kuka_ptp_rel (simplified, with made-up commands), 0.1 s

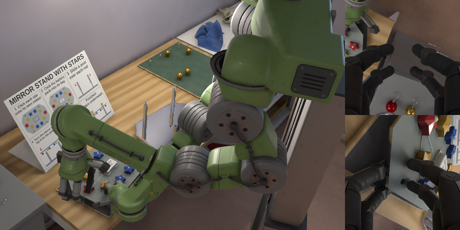R joints -59 17 27 16 105 99 -85, 426 32 39, 47 -57 -67, 42 -52 74, 17, tips 18 -19 147, 18 14 146, -18 14 147, -18 -15 147. L joints 5 -32 86 59 119 148 25, 443 229 272, 0 0 -100, 0 100 0, 24, tips 18 20 147, 18 -20 146, -18 -20 147, -18 20 146. Torso joints 825. Base. Camera 70 890 1172, 16 -76 -64, -96 -27 8

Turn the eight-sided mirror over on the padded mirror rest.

R: GRIP(11.6)
R: SET_thumb({thumb_x 0.0, thumb_y 2.3, thumb_z -0.9})
R: SET_index({index_x 0.0, index_y 0.9, index_z -0.8})
